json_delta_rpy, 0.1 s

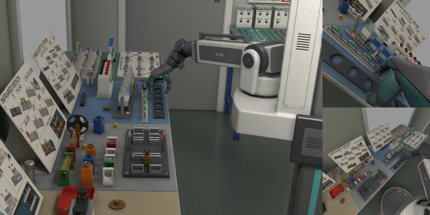R 522 -278 48, -1 -6 -100, 96 29 -3, 54, tips 15 13 122, 23 81 123, 6 82 123, -9 31 78, -18 32 70. Base. Camera -21 1790 849, 23 -90 -38, -96 -26 3

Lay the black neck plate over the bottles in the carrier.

{"arm": {"position": {"x": 0.3, "y": 0.6, "z": -5.1}}}
